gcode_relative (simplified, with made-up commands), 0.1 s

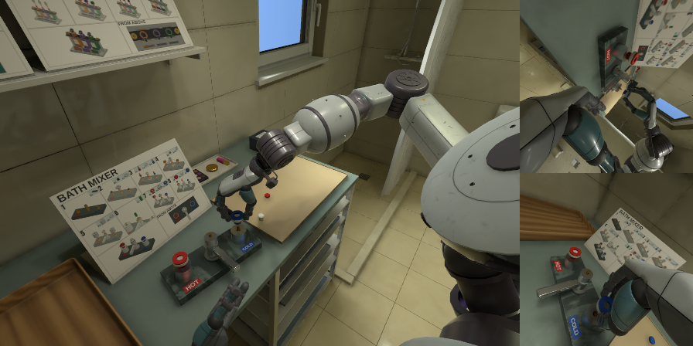R 696 -10 944, -1 0 -100, 83 55 -1, 32, tips 21 32 153, 34 83 155, 8 85 154. L 503 179 972, 7 -85 52, -45 44 78, 119, tips 21 14 152, 30 -130 154, 6 -130 154. Base. Camera 236 388 1504, 56 -61 -56, -75 -67 -1

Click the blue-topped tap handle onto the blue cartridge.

T1 G91 G1 X0.0 Y0.0 Z0.0 A0.0 B0.0 C0.0 S17.1
